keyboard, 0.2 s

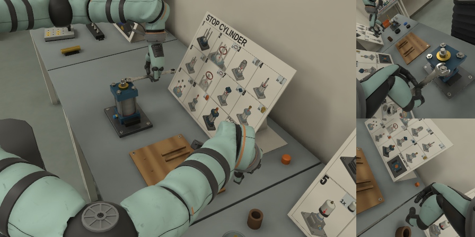R 148 578 495, 0 100 0, 67 0 74, 6, tips 15 26 91, 15 53 92, 6 36 62. L -91 566 891, -30 93 20, -45 -32 83, 3, tips 14 -27 91, 16 -47 91, 5 -38 53. Camera 687, 0 64 77, 100 0 0

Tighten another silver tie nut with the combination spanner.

R> x1 L> d3 s9 e7 x3
